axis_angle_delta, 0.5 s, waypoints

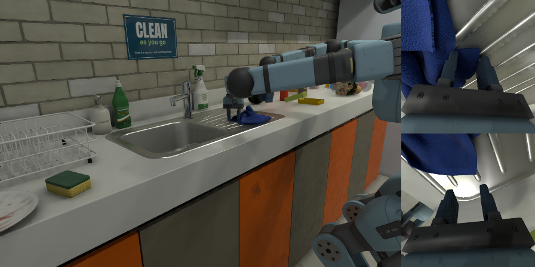R 621 40 1010, 0 0 -100, 93 -37 0, 39. L 687 214 938, 0 0 -100, 84 55 0, 35. Camera -126 1160 1228, 72 -64 -28, -67 -74 -4

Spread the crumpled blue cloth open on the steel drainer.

right position: 0.1 0.0 0.0; rotation: -0.55 0.83 0.12 0.2
left position: 0.0 0.0 -0.5; rotation: 0.97 0.08 -0.23 0.7; gripper: 1.5
